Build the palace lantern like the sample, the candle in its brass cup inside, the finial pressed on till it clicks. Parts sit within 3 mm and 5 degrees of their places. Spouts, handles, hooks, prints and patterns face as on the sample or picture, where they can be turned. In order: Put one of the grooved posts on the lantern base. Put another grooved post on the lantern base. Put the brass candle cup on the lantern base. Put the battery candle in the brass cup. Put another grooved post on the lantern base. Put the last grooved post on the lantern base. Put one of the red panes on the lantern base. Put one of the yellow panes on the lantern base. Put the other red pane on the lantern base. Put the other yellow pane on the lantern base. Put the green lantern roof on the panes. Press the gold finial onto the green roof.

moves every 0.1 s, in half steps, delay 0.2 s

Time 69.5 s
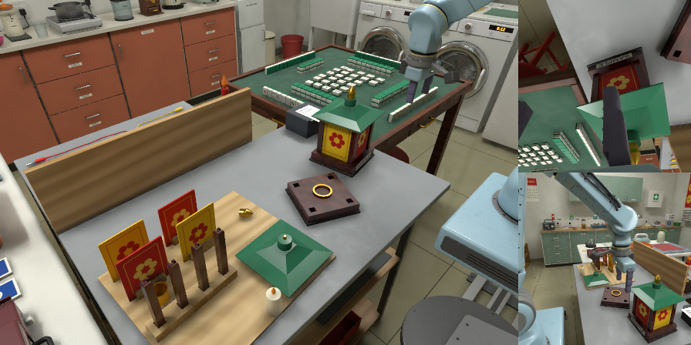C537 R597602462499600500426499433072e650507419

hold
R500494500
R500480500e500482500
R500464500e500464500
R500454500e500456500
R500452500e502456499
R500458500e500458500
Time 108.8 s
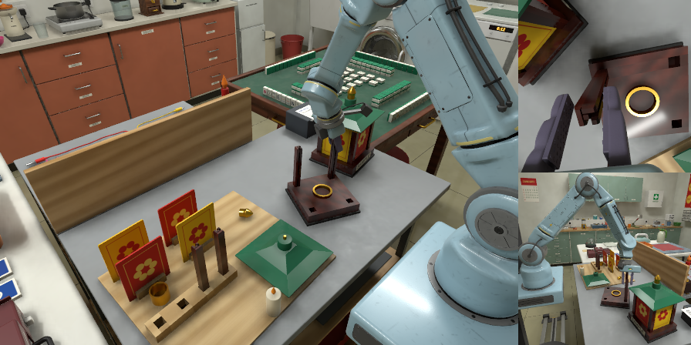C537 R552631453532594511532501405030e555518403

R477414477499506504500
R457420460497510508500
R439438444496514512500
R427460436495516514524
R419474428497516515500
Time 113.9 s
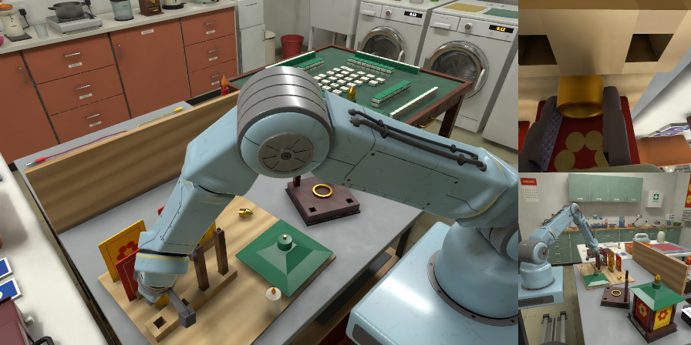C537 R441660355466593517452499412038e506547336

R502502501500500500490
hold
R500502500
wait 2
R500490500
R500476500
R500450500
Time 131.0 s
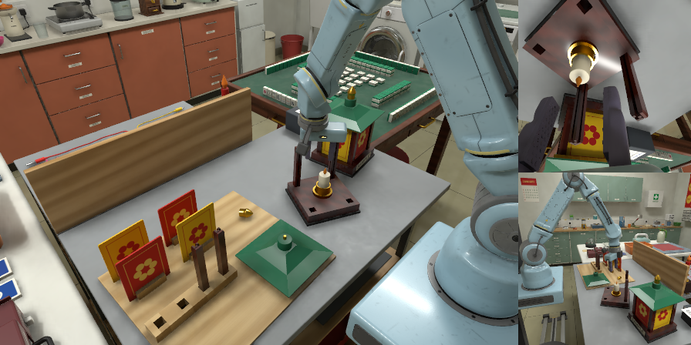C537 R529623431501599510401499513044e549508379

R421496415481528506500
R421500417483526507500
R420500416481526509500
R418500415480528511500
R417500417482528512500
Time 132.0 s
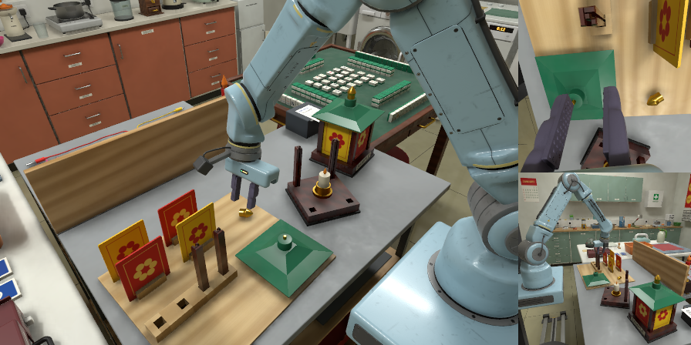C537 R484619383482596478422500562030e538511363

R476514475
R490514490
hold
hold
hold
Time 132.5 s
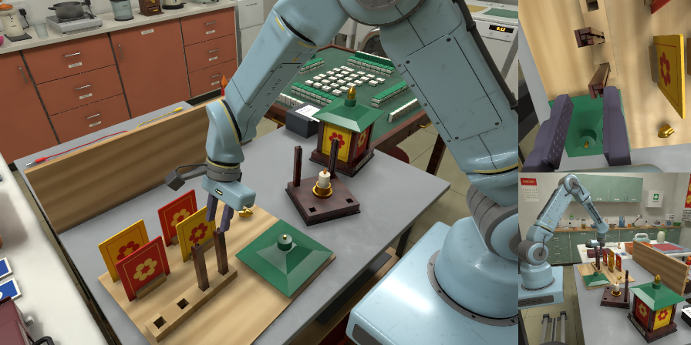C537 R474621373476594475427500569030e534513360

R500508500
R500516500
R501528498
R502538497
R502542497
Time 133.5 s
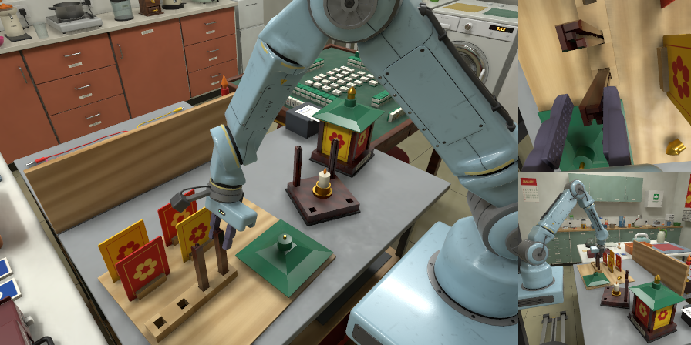C537 R474633373476594475427500569030e528519364

hold
hold
R500490500
R502476501
R502456501
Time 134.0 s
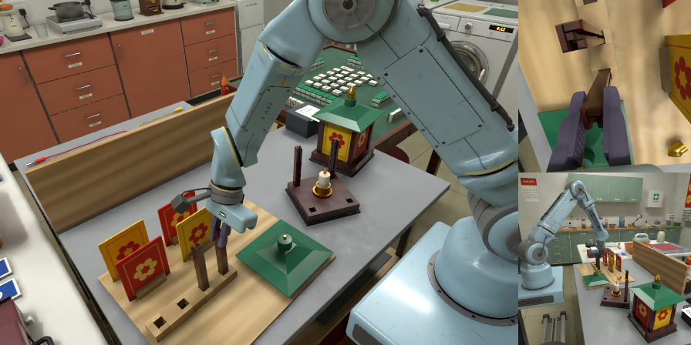C537 R474634372476594475427500569015e528519364

R506438502500498500500
R521426512500490500500
R540422526500482500500
R562434541500474500500
R576452552500470500500
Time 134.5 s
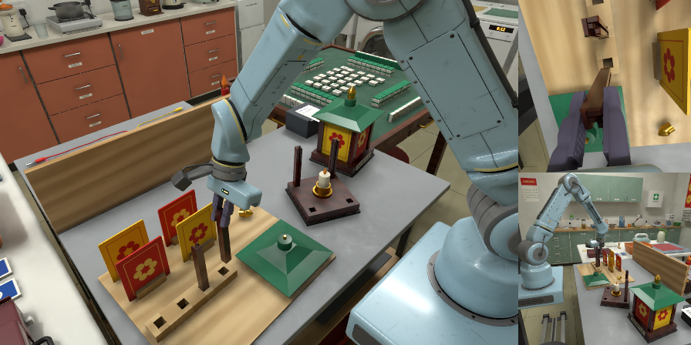C537 R478619374477594474424500565015e535512361

R584468557500468500500
R589478558500468500500
R589486558500468500500
R590492559500466500500
R592496560500466497500
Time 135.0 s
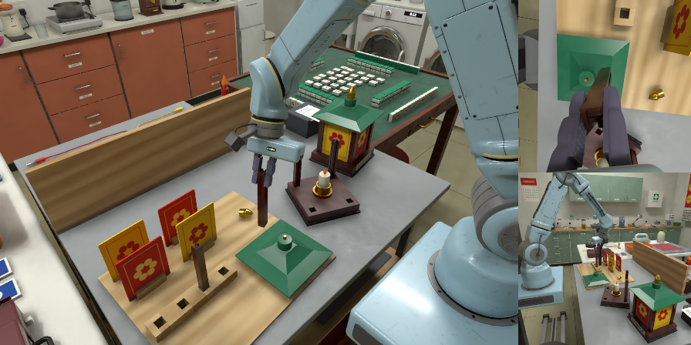C537 R497609387483594469410499544015e551504367

R594498561500468497500
R593502563500468500500
R593504563500466500500
R592506560501466498500
R591512562501468498500
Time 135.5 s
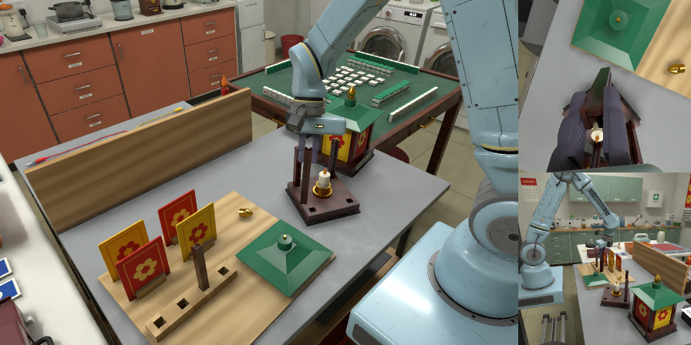C537 R521607403493594466401498515015e560502375

R589520561500468500500
R588528560500468500500
R576538552501470498500
R565548543501472498500
R544554531500480500500
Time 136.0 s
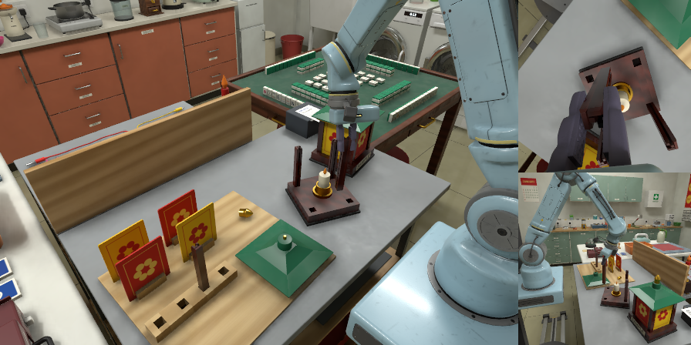C537 R548612421505594466402499482015e565504386

R524550517500490500500
R513538506
R503524502
R500510500
hold
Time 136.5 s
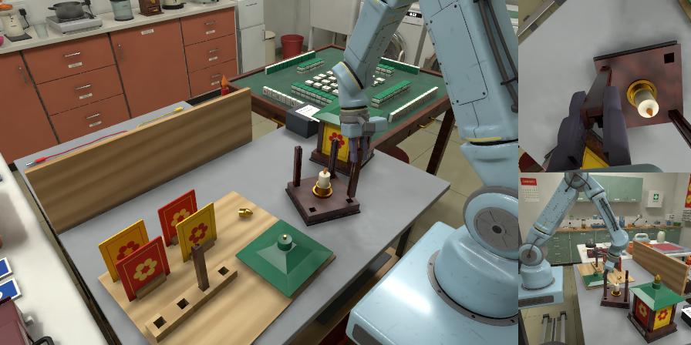C537 R557624427510594467405499469015e563510397

R500500500
hold
R500502500
R500506500
R500510500
R500514500
R500514500
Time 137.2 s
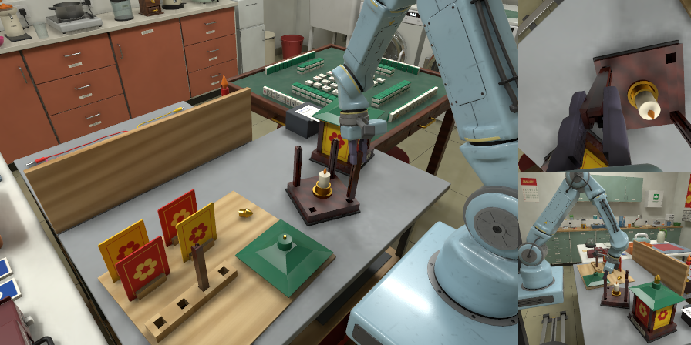C537 R557626427509594468405499470015e563511399

R500516500
R500518500
R500524500
R501528498e484516513
R501526498500498500500
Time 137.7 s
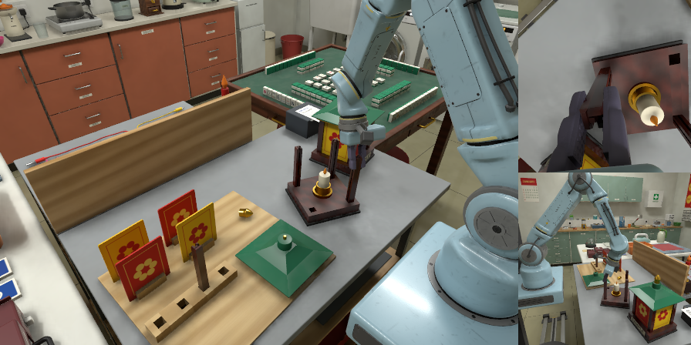C537 R557630427509594468405499470015e561514401

R501522498
R500508500
R500502500
hold
hold
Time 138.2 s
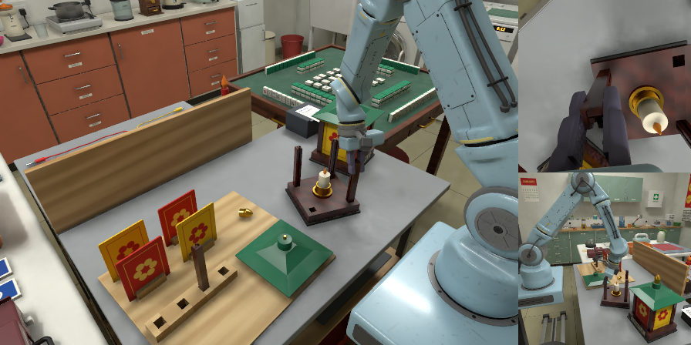C537 R557633427510594468405499469015e559516403

R500500500
hold
hold
hold
R500500500500500500515
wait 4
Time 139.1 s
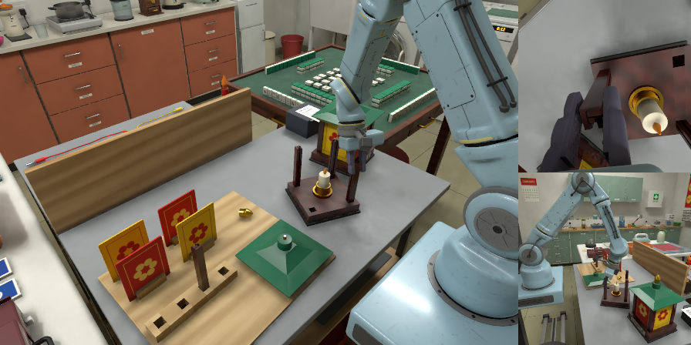C537 R557633427510594468405499469025e559516403

R498498499
R494494498
R494488498
R496478499
R497456498
R492436497
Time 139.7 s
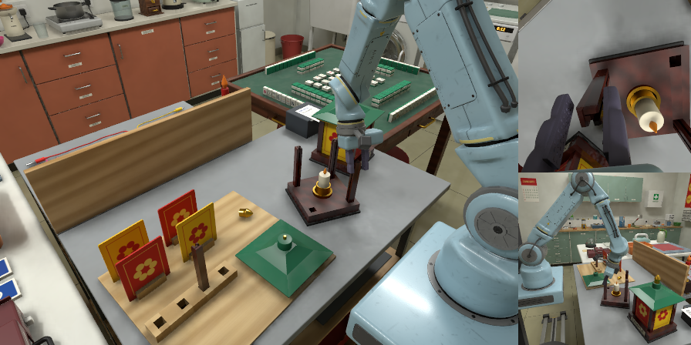C537 R556632427510594468405499469030e559515402

R467442477500498500500
R438468453500494500500
R417486437500488500500
R413494433500486500500
R414500434500486500500
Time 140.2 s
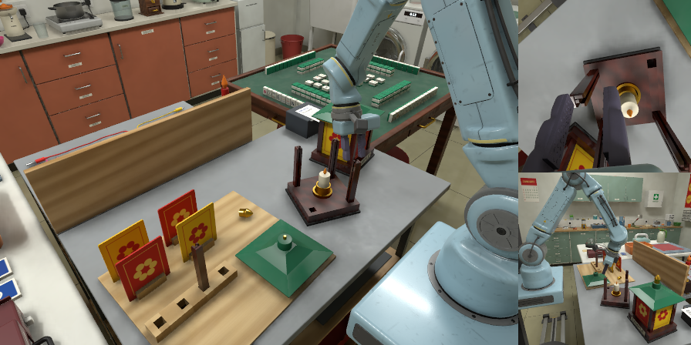C537 R549620422510594468406499467030e561508391

R413500433500484500500
R416500435500484500500
R414500434499486502500
R413502433499486502500
R414500434500486500500
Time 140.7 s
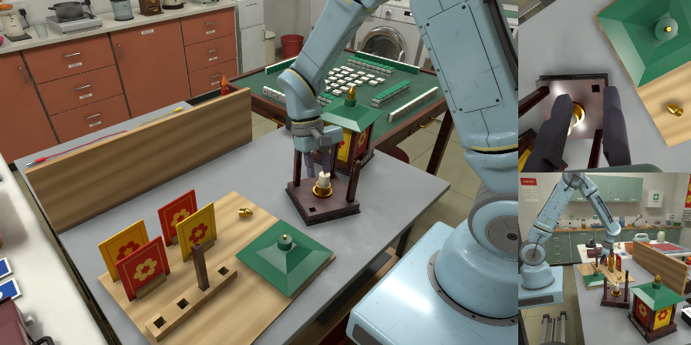C537 R528619405515594470410500455030e552508381

R413500433500484500500
R413500433500484500500
R414500434499486502500
R413500436499486502500
R413500436500484500500
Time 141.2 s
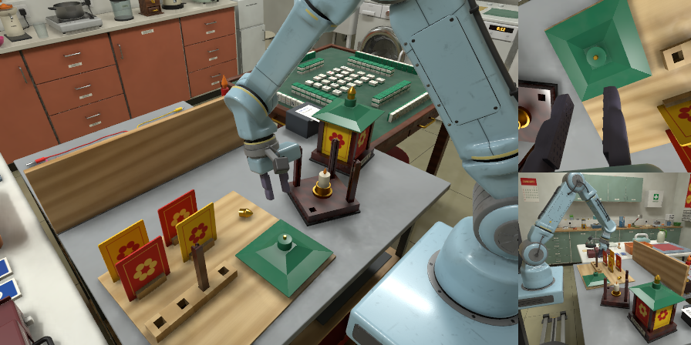C537 R502619386519594472418500442030e540511373

R414502434500484500500
R417502437500486500500
R421500442500488500500
R433504450499490502500
R448510459
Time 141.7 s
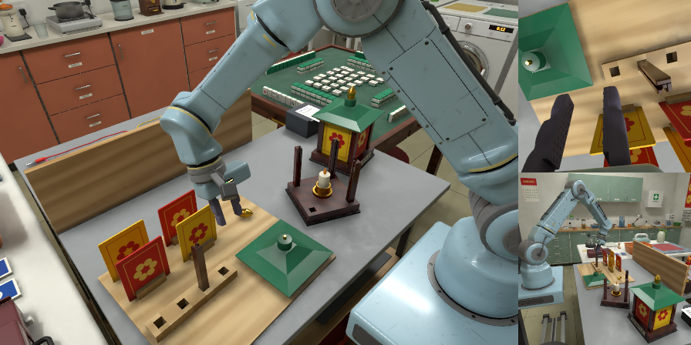C537 R481619369523594475427499432030e528519365

R469514475500498500500
R482514487
R493510495
hold
hold
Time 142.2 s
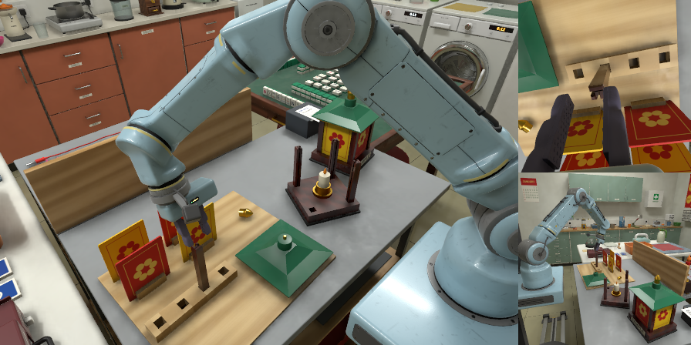C537 R467621359524594476431500427030e520527361

hold
R500508503
R500516503
R502528504
R503538502
R503542502
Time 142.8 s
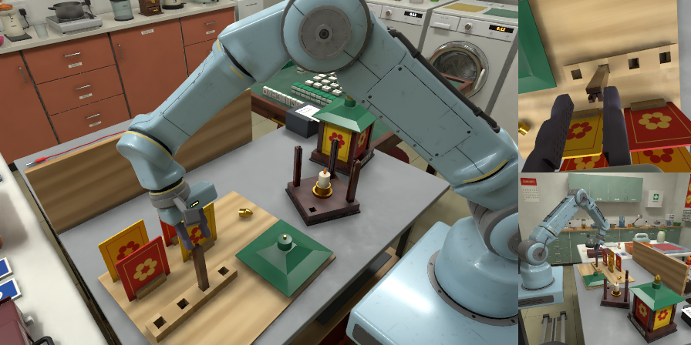C537 R466624359524594476431499428030e519528361

R503538502
R502526501499500502500
R502518501499500502470
R500510503
R500504503
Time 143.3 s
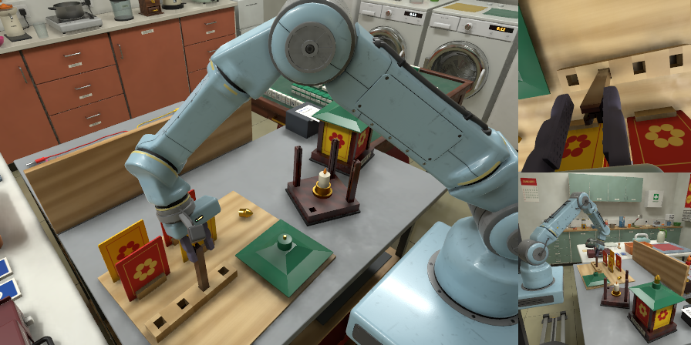C537 R467633359524594476431499428030e516532363

hold
hold
hold
hold
R500490500
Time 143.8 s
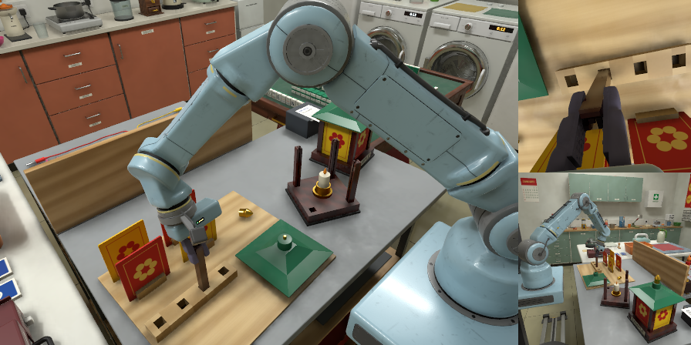C537 R467634360524594476431499428015e515533363

R502476501
R502458501
R507442505
R521432519501504498500
R541430536501510498500
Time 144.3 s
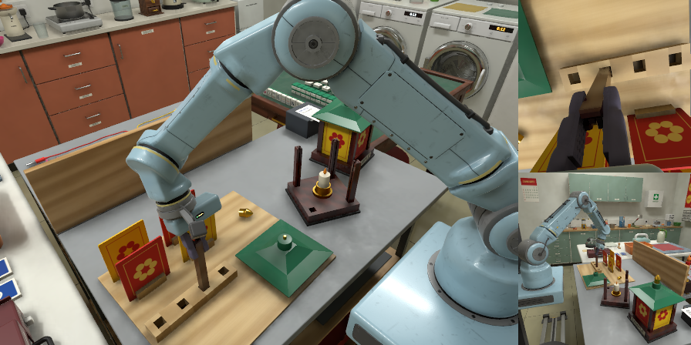C537 R467629360524594475431498428015e517530363

R558446553500514500500
R568464563498516499500
R572478568498516499500
R573488569500516500500e547468521
R576494569500516500500
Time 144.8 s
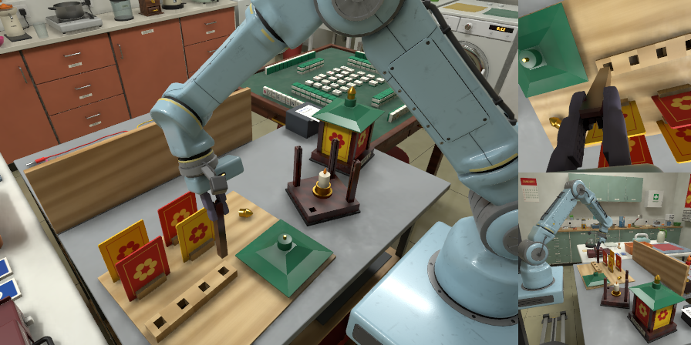C537 R479614371521594473424499435015e531517367

R577496572500516500500
R578498573501516498500
R575500570501518498500
R575502568500518500500
R577504572500516500500
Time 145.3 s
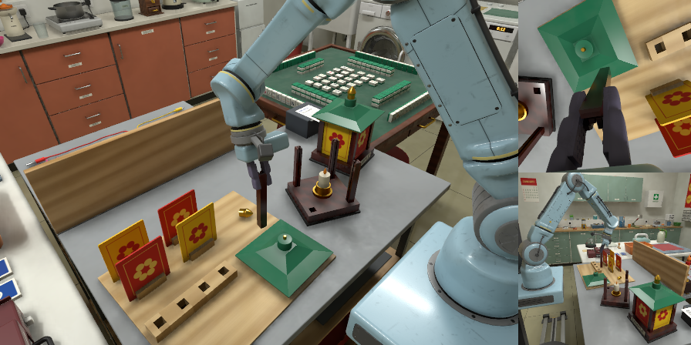C537 R498612388517594471416498446015e543510373

R575506570500516500500
R574512569501516498500
R570524564501516498500
R560536557500514500500
R544542541500510500500
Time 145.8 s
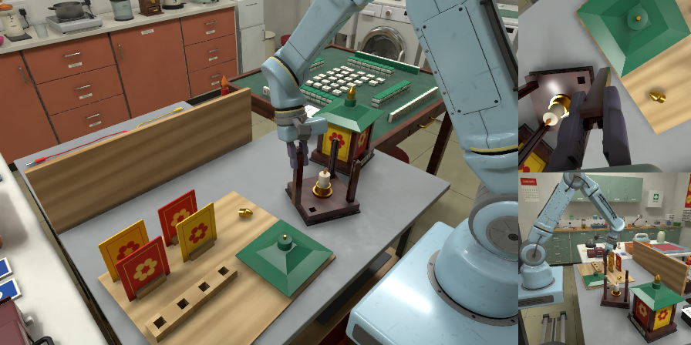C537 R520614409512594468408499461015e551508382

R527542524500506500500
R512534511
R504524505
hold
hold
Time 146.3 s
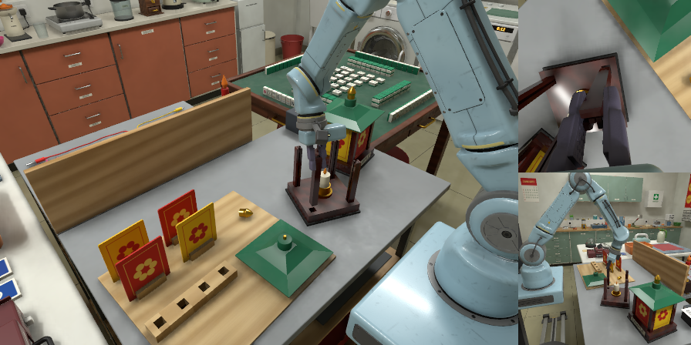C537 R530624418509594467405499469015e551513392

hold
R500506500
R500512500
R498514499
R498514499
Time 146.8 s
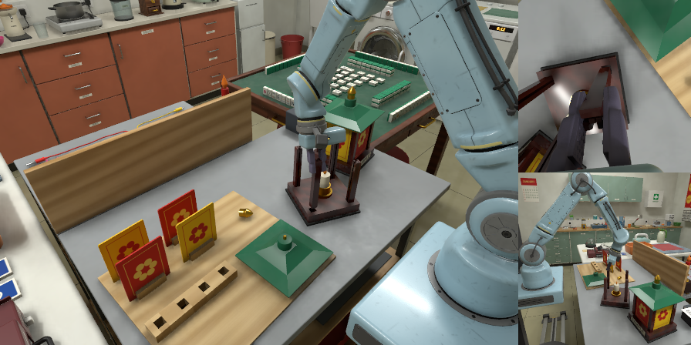C537 R530626419509594468405499469015e551514393

R500518500
R501520498
R501524498
R501528498
R501528498
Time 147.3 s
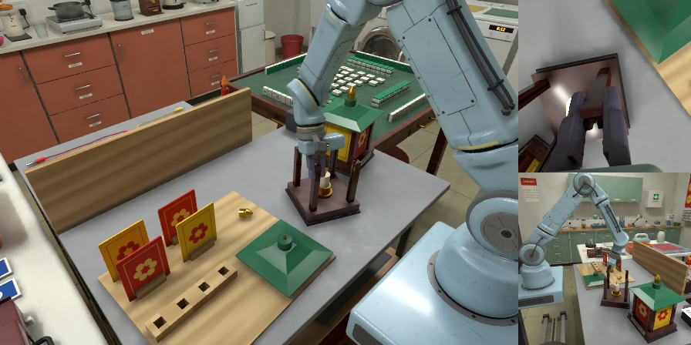C537 R530631418509594468405499469015e549516395

R501522498
R500510500
R500502500
R500500500
hold
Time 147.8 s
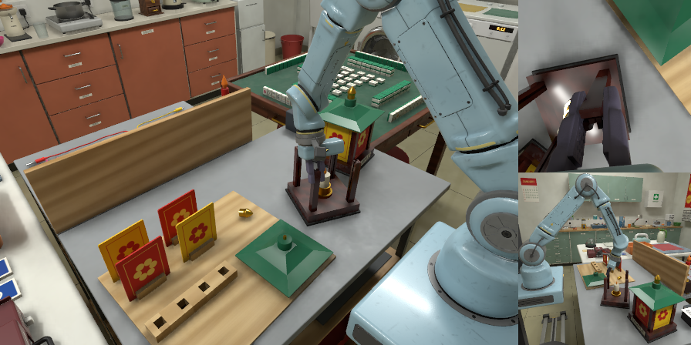C537 R530634419510594467405499469015e547518396

hold
R500500500500500500515
hold
hold
hold
hold
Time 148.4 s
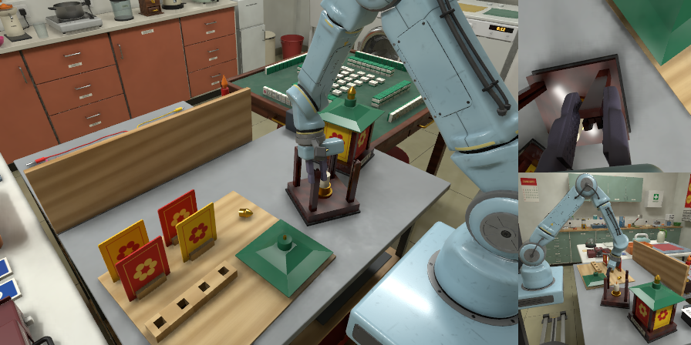C537 R530634419510594468405499469027e547518396

hold
R498498499
R494496498
R494490498
R496482499
R498464499
R496442499
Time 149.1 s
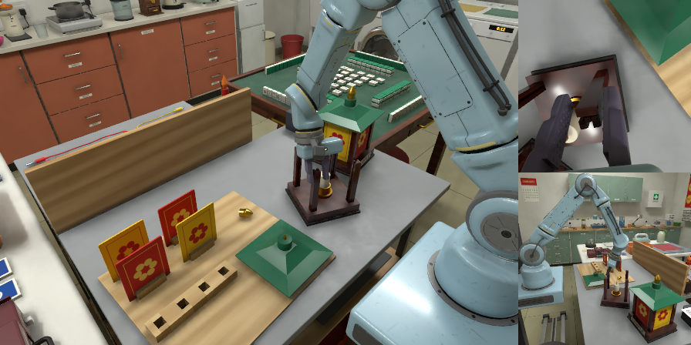C537 R530633418510594467405499469030e548517396

R476440488500504500500
R443458467498512499500
R417478451496520499500
R406492446494526501500
R406498446494532501490
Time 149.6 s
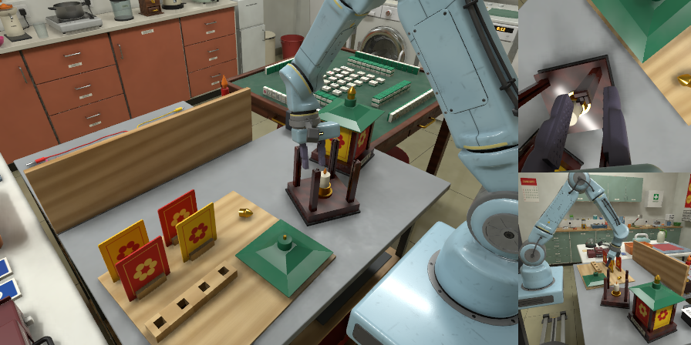C537 R524620415508594467404499473030e550511388

R406500446494532501500
R406500446494532501500e459514471
R405502447494532501500
R405500447493532503500
R403500446495534504500
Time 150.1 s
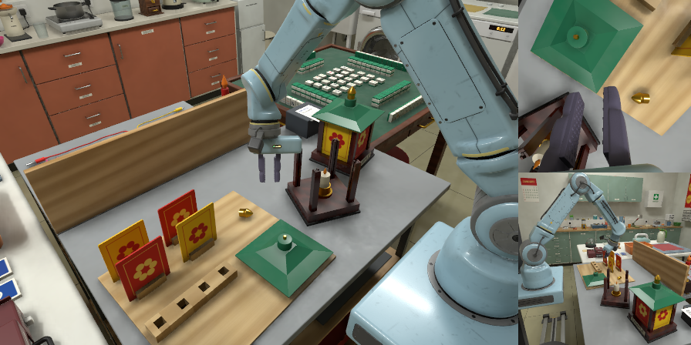C537 R500619401499592461400498498020e540514381

R406500446495534504500
R404500445495534504500
R402500448495532504500
R404498449495532504500
R405500447495532504500
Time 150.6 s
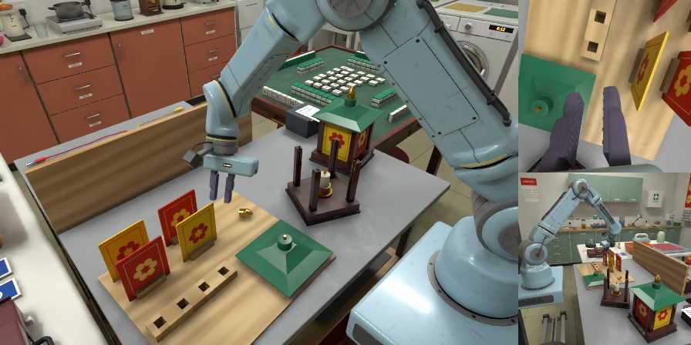C537 R472619385484590459405497532020e531519373

R405502450497532505500
R409508452497532505500
R415514454497530505500
R431522463499524504500
R449532476500516503500
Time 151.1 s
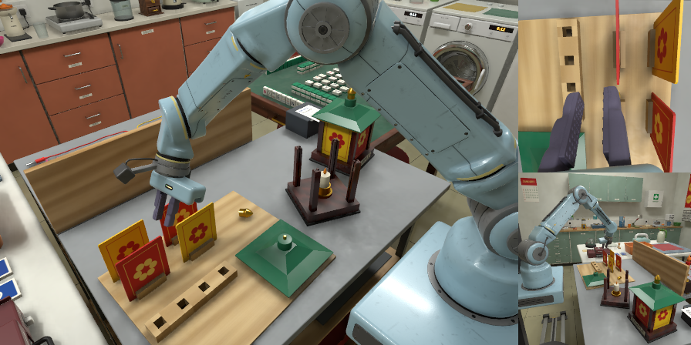C537 R446619371469587462419497559020e520526363

R469534488500508503500
R486528495
R497516498
hold
hold
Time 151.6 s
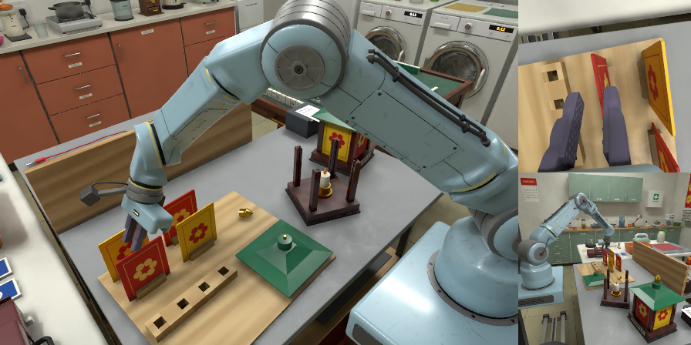C537 R434626364463586465427496569020e513534358

hold
R500506500
R500516500
R501528498
R502534497
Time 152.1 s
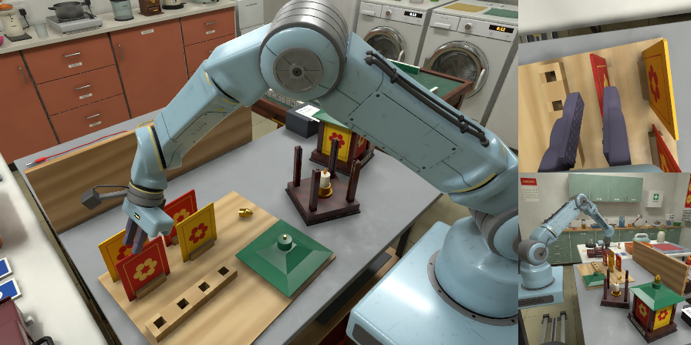C537 R434628364462586465427496568020e513535358

R503538495
R504536498
R503526500
R501516498500502500480
R501508498
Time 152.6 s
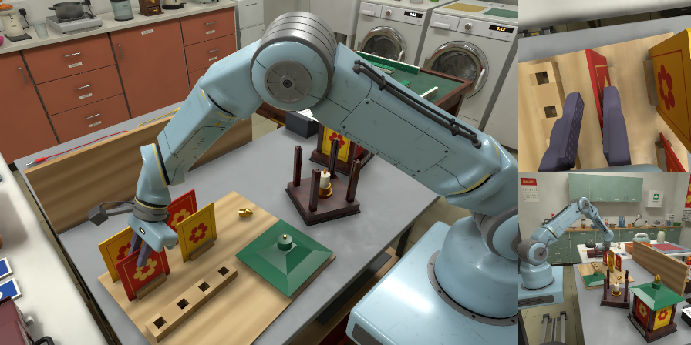C537 R435637364462586465427496568020e510539360

R501504498
hold
hold
hold
R500500500
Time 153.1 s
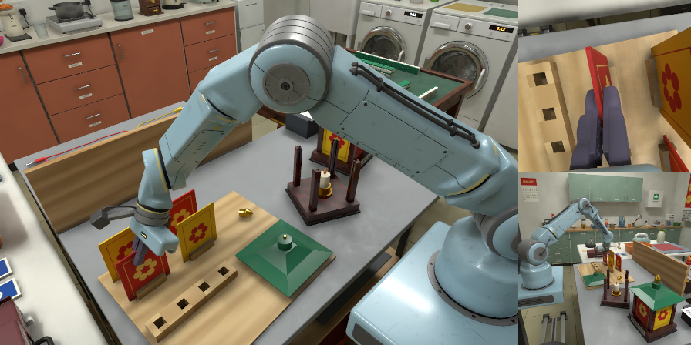C537 R435639363462586466428496569002e510540360

hold
hold
R500488500
R500474500
R501454498
R501434498
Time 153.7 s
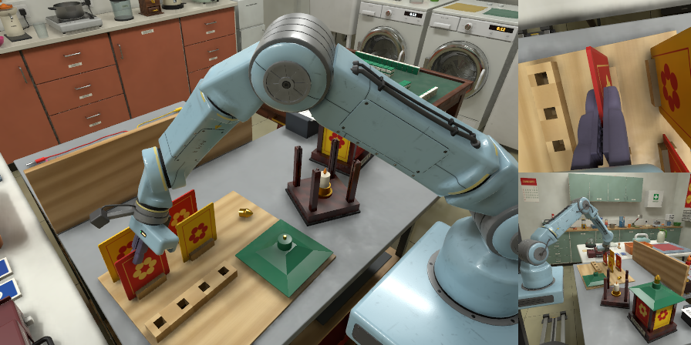C537 R435637363462586466428496569002e510539360

R501414498
R502398501
R507390505
R516394509500502500500
R537406521500506500500
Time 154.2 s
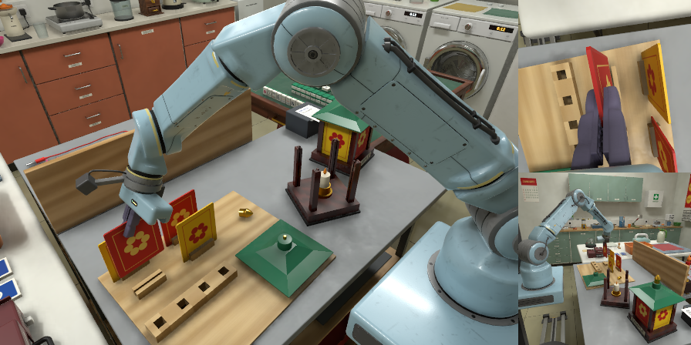C537 R435616363462586466428496569002e517529356

R557420533498510499500
R576436544498512499500
R587456550500512497500
R592470553500512497500e567454506
R596478555500514500500e566458507
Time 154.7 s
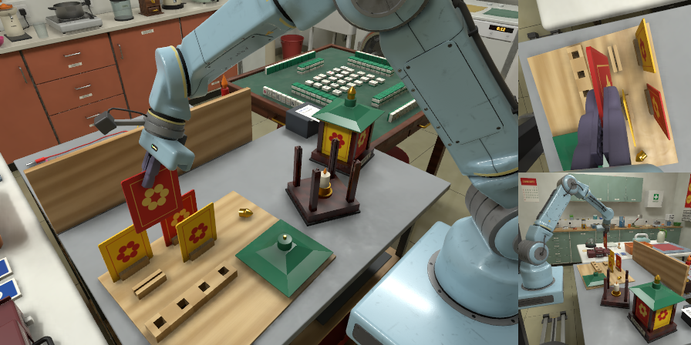C537 R450594371460586468433496574002e533513356

R594486554500512500500
R597492557498512499500
R597496557500514497500
R595498553500514497500
R595500553498512499500
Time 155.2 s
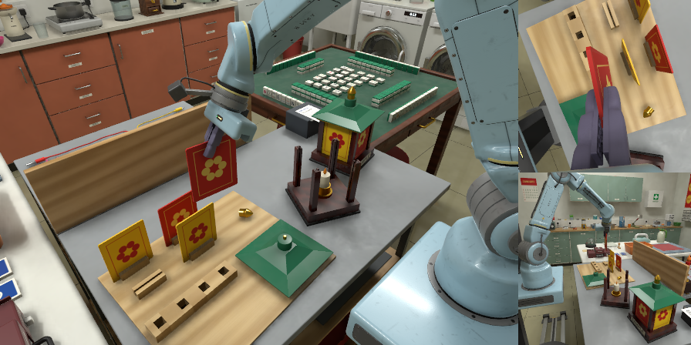C537 R476589386456586472443497582002e551502359

R597500557498512499500
R596500555498512499500
R596500555500514500500
R596500555501514498500
R599500558500514497500
